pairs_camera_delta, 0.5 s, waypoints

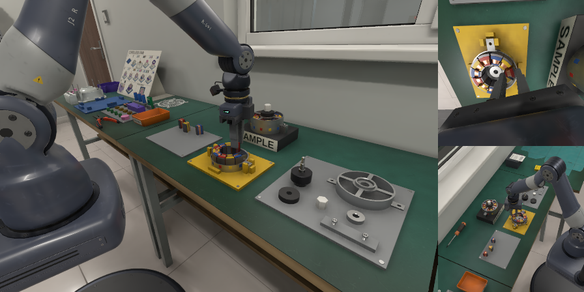R 52 -13 649, 5 89 45, 50 -41 76, 23. Base. Camera 343, -6 -89 -45

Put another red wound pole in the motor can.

position x=+0 y=+5 z=+2 rotation rx=+0.1 ry=+0.0 rz=-0.1 grip=-23
